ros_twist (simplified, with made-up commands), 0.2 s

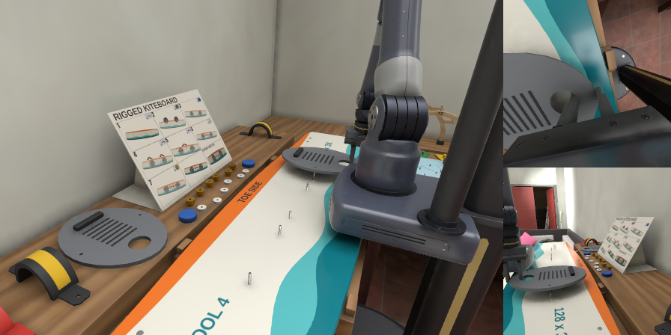R 138 -226 63, 0 0 -100, -100 1 0, 33. Base. Camera 95 802 477, 36 -84 -42, -91 -41 3

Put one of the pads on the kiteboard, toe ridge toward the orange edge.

twist: {linear: {x: -0.001, y: -0.002, z: -0.006}, angular: {x: 0.00, y: 0.00, z: 0.00}}
gripper: {position: 0.000}
cmd_vel: {linear: {x: 0.000, y: 0.000}, angular: {z: 0.00}}
